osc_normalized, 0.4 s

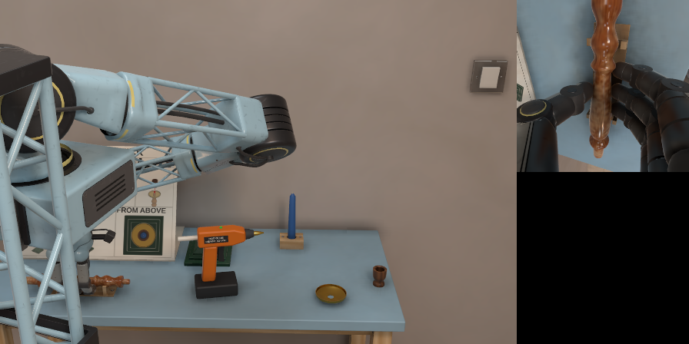R 434 216 37, 25 8 -97, -92 -31 -26, 20, tips 0 -24 176, 30 20 178, 0 20 178, -30 22 178. Camera -658 -627 878, 87 31 -39, 34 -94 0

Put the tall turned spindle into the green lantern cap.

[0.002, 0.001, 0.041, 0.000, 0.000, 0.000, 0.93, 0.000, 0.000, 0.000, 0.000, 0.000, 0.000, 0.000, 0.000, 0.000, 0.000, -0.009, -0.002]
